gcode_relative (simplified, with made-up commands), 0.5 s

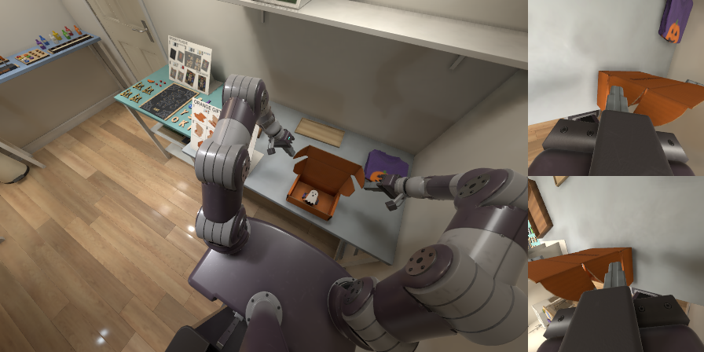R 506 -177 207, 21 53 -82, 7 -85 -53, 0. L 508 172 209, 20 -54 -82, -7 -84 54, 0. Base. Camera 2 33 856, 44 25 -86, 49 -87 0

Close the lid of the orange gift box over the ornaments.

T1 G91 G1 X0.3 Y48.7 Z0.9 A0.0 B0.0 C0.0 S0.6
T2 G91 G1 X-2.1 Y-47.2 Z-0.9
